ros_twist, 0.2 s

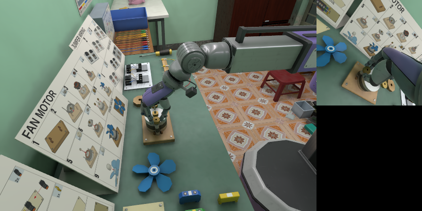R 814 75 94, 0 0 -100, 100 1 0, 17, tips 15 30 122, 24 62 123, 6 61 123, -8 28 64, -17 31 56. Base. Camera 816 528 538, -2 -76 -65, -99 9 -7

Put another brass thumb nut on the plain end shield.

twist: {linear: {x: -0.001, y: 0.000, z: -0.020}, angular: {x: 0.00, y: 0.00, z: 0.00}}
gripper: {position: 0.002}
thumb: {thumb_x: 0.000, thumb_y: 0.000, thumb_z: 0.000}
index: {index_x: 0.000, index_y: 0.000, index_z: 0.000}
middle: {middle_x: 0.000, middle_y: 0.000, middle_z: 0.000}
ring: {ring_x: 0.000, ring_y: 0.000, ring_z: 0.000}
little: {little_x: 0.000, little_y: 0.000, little_z: 0.000}
cmd_vel: {linear: {x: 0.000, y: 0.000}, angular: {z: 0.00}}
